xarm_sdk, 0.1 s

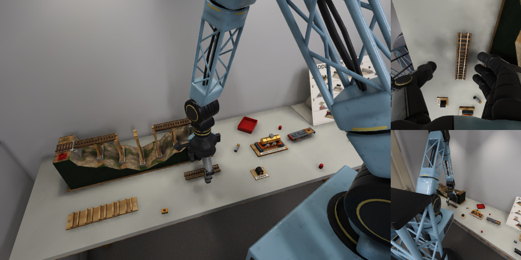R 536 75 68, 0 0 -100, 94 -34 0, 91, tips 0 -58 176, 30 57 178, 0 56 178, -30 56 178. Camera 81 401 731, 64 -42 -65, -57 -82 -4
arm.set_servo_cartesian([536.2, 75.2, 67.9, -179.7, -0.1, 70.4])
arm.set_gripper_position(509)
arm.move_thumb(0.0, -58.4, 176.1)
arm.move_index(30.3, 56.6, 178.4)
arm.move_middle(0.0, 56.0, 178.1)
arm.move_ring(-30.3, 56.3, 178.1)

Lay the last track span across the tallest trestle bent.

arm.set_servo_cartesian([535.3, 75.6, 32.8, -179.9, -0.2, 70.4])
arm.set_gripper_position(511)
arm.move_thumb(0.0, -58.9, 176.1)
arm.move_index(30.3, 57.0, 178.4)
arm.move_middle(0.0, 55.6, 178.1)
arm.move_ring(-30.3, 55.8, 178.1)
